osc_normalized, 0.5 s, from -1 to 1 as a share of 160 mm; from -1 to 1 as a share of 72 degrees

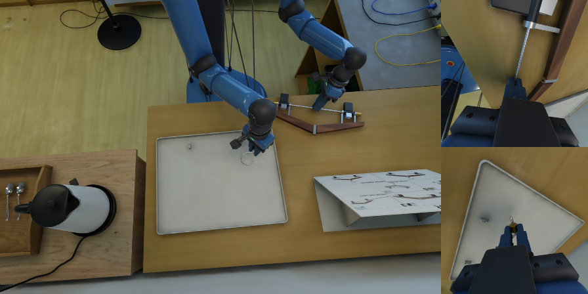R 540 -206 85, 14 -7 -99, 97 19 13, 13. L 516 126 19, 11 -37 -92, 69 -64 34, 4. Base. Camera 700 -437 897, -27 16 -95, 54 84 -2

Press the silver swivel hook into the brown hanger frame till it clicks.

[0.269, 0.654, -0.080, -0.029, 0.077, 0.239, 0.98, 0.000, 0.000, 0.000, 0.000, 0.000, 0.000, 1.00, 0.000, 0.000, 0.000]
